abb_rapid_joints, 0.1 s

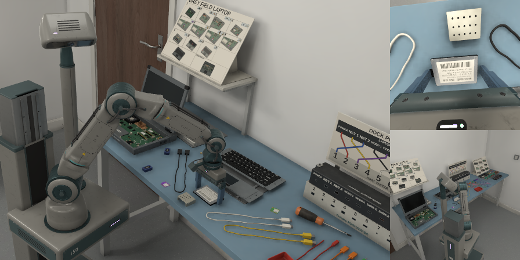R joints -42 25 1 96 -1 58 -33, 441 350 15, 0 0 -100, -97 23 0, 110. Torso joints 311. Base. Camera 1124 -801 1013, -49 73 -48, 80 59 8
MoveAbsJ [-41.8,25.4,1.1,95.8,-0.6,58.5,-33.5], vmax, fine, tool0;
g_MoveTo 110.0;
Set_torso [310.7];
Set_base [0.0,0.0,0.0];

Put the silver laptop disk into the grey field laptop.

MoveAbsJ [-41.8,25.5,1.1,95.8,-0.6,58.4,-33.5], vmax, fine, tool0;
g_MoveTo 92.0;
